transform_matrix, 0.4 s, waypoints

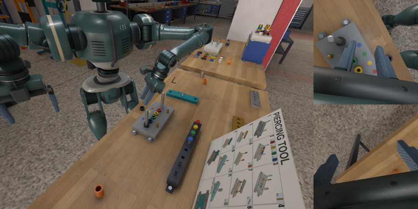R 340 -344 206, -1 -1 -100, -1 100 -1, 110. L 356 50 140, -10 -45 -89, -98 21 0, 36. Base. Camera 853 -228 549, -65 46 -61, 54 84 6
right matrix: -1.000 -0.007 -0.006 0.340 -0.007 1.000 -0.006 -0.344 0.006 -0.006 -1.000 0.206; gripper: 0.110
left matrix: -0.183 -0.978 -0.096 0.356 -0.866 0.207 -0.455 0.050 0.465 0.000 -0.886 0.140; gripper: 0.036
base: 0.000 0.000 0.000

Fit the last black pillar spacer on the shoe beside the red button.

left matrix: -0.629 -0.704 -0.331 0.308 -0.623 0.710 -0.327 0.068 0.465 0.000 -0.885 0.107; gripper: 0.043
